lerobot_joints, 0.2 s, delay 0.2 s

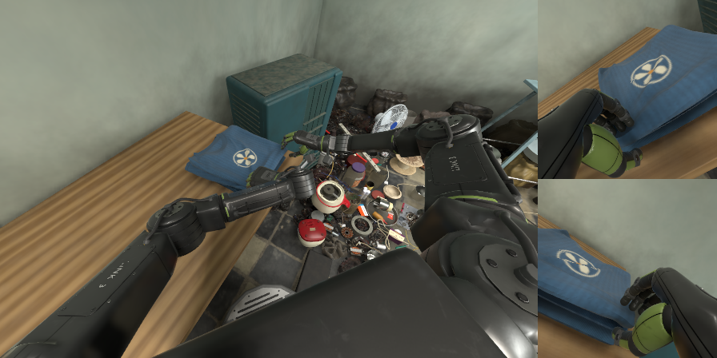R joints 83 55 -126 68 -138 -38 -130, 594 -297 74, 39 46 -80, 63 50 59, 32, tips 15 24 124, 21 70 125, 4 70 125, -13 70 122, -27 73 110. L joints 60 -19 -90 70 12 -112 118, 461 -141 73, 27 5 -96, -78 -58 -24, 32, tips 15 -24 124, 21 -70 126, 4 -71 125, -13 -71 122, -28 -72 109. Torso joints 433. Base. Head -20 52. Camera 94 -30 595, 58 -21 -79, -34 -94 0
{"right_j1.pos": 82.6, "right_j2.pos": 54.6, "right_j3.pos": -125.6, "right_j4.pos": 68.3, "right_j5.pos": -137.8, "right_j6.pos": -37.7, "right_j7.pos": -130.5, "right_grip.pos": 33, "right_thumb_x.pos": 15.1, "right_thumb_y.pos": 23.5, "right_thumb_z.pos": 124.1, "right_index_x.pos": 21.3, "right_index_y.pos": 69.8, "right_index_z.pos": 125.4, "right_middle_x.pos": 4.1, "right_middle_y.pos": 70.3, "right_middle_z.pos": 125.0, "right_ring_x.pos": -12.8, "right_ring_y.pos": 70.3, "right_ring_z.pos": 122.1, "right_little_x.pos": -27.4, "right_little_y.pos": 72.8, "right_little_z.pos": 109.6, "left_j1.pos": 60.2, "left_j2.pos": -19.1, "left_j3.pos": -89.6, "left_j4.pos": 70.0, "left_j5.pos": 12.2, "left_j6.pos": -111.8, "left_j7.pos": 117.8, "left_grip.pos": 33, "left_thumb_x.pos": 14.9, "left_thumb_y.pos": -23.6, "left_thumb_z.pos": 124.1, "left_index_x.pos": 20.7, "left_index_y.pos": -70.0, "left_index_z.pos": 125.7, "left_middle_x.pos": 4.0, "left_middle_y.pos": -70.6, "left_middle_z.pos": 125.4, "left_ring_x.pos": -12.6, "left_ring_y.pos": -70.7, "left_ring_z.pos": 121.8, "left_little_x.pos": -27.7, "left_little_y.pos": -72.4, "left_little_z.pos": 109.4, "t1.pos": 432.9, "forward.pos": 0.0, "left.pos": 0.0, "turn_left.pos": 0.0, "pan.pos": -20.2, "tilt.pos": 51.7}

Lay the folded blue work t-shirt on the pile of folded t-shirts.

{"right_j1.pos": 84.8, "right_j2.pos": 57.3, "right_j3.pos": -127.5, "right_j4.pos": 71.1, "right_j5.pos": -138.7, "right_j6.pos": -37.5, "right_j7.pos": -130.1, "right_grip.pos": 33, "right_thumb_x.pos": 15.3, "right_thumb_y.pos": 23.6, "right_thumb_z.pos": 124.1, "right_index_x.pos": 21.4, "right_index_y.pos": 70.4, "right_index_z.pos": 125.3, "right_middle_x.pos": 3.8, "right_middle_y.pos": 70.9, "right_middle_z.pos": 124.9, "right_ring_x.pos": -12.8, "right_ring_y.pos": 70.3, "right_ring_z.pos": 122.1, "right_little_x.pos": -27.6, "right_little_y.pos": 72.1, "right_little_z.pos": 109.4, "left_j1.pos": 60.3, "left_j2.pos": -17.9, "left_j3.pos": -88.1, "left_j4.pos": 73.8, "left_j5.pos": 14.0, "left_j6.pos": -112.0, "left_j7.pos": 116.8, "left_grip.pos": 33, "left_thumb_x.pos": 15.1, "left_thumb_y.pos": -23.4, "left_thumb_z.pos": 124.2, "left_index_x.pos": 20.8, "left_index_y.pos": -70.2, "left_index_z.pos": 126.0, "left_middle_x.pos": 4.1, "left_middle_y.pos": -69.8, "left_middle_z.pos": 125.1, "left_ring_x.pos": -12.3, "left_ring_y.pos": -70.7, "left_ring_z.pos": 121.7, "left_little_x.pos": -27.7, "left_little_y.pos": -72.8, "left_little_z.pos": 109.4, "t1.pos": 433.4, "forward.pos": -0.2, "left.pos": -0.1, "turn_left.pos": 0.0, "pan.pos": -20.0, "tilt.pos": 51.7}
